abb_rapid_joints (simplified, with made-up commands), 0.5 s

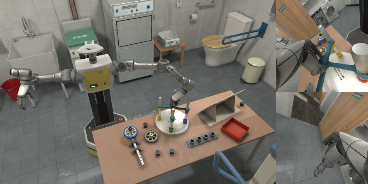R joints -48 62 92 125 -95 98 -157, 227 -571 1093, 5 -3 -100, 87 -50 6, 104, tips 9 -10 133, 25 112 135, 7 113 135, -11 113 131. L joints 35 82 -22 79 124 -92 -76, 540 550 938, 1 -6 -100, -12 99 -6, 17, tips 15 -27 134, 16 -73 135, 7 -48 68, -11 -46 60. Torso joints 647. Base. Camera 1637 -117 2207, -72 23 -66, 34 94 -3
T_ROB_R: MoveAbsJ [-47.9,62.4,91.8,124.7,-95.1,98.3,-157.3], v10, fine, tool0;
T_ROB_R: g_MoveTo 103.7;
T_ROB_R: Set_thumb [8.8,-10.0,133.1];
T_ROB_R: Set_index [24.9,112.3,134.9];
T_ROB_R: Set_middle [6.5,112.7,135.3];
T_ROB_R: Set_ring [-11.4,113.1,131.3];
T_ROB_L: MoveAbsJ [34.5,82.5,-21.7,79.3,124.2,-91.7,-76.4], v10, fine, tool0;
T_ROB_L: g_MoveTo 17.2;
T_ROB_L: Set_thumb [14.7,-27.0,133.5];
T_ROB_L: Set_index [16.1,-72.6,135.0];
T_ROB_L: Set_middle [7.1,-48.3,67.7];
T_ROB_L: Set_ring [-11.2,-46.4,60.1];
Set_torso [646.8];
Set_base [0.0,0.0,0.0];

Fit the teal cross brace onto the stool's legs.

T_ROB_R: Set_thumb [8.8,-9.9,133.1];
T_ROB_R: Set_index [24.9,112.2,134.9];
T_ROB_R: Set_ring [-11.4,113.1,131.4];
T_ROB_L: MoveAbsJ [34.7,82.3,-21.8,78.8,123.9,-91.9,-76.8], v10, fine, tool0;
T_ROB_L: g_MoveTo 18.8;
T_ROB_L: Set_thumb [14.7,-25.8,133.6];
T_ROB_L: Set_index [15.9,-73.6,135.0];
T_ROB_L: Set_middle [7.1,-48.3,67.6];
T_ROB_L: Set_ring [-11.2,-45.8,60.2];
Set_base [0.0,-0.1,0.0];
